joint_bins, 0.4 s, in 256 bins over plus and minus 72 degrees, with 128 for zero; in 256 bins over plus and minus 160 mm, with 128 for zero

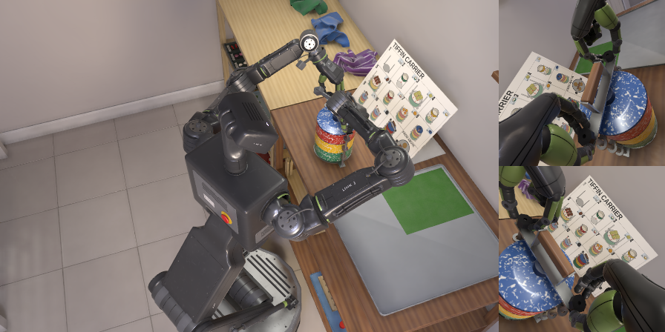R joints 121 25 -105 105 80 -75 81, 497 -48 1045, -1 -1 -100, 100 0 -1, 25, tips 14 27 124, 24 68 126, 6 67 125, -10 40 64, -21 39 57. L joints 80 25 -46 70 87 -92 -32, 573 113 1042, 0 0 -100, -31 95 0, 20, tips 15 -28 124, 24 -64 125, 6 -63 125, -10 -42 56, -22 -41 51. Torso joints 367. Base. Camera -471 -662 2286, 38 47 -80, 74 -67 -4

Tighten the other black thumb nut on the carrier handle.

130 122 126 126 128 119 146 12 129 140 124 127 123 126 127 124 126 128 128 125 129 128 126 128 128 128 128 128 128 128 15 128 128 128 128 128 128 128 128 128 128 128 128 128 128 128 128 128 128 128
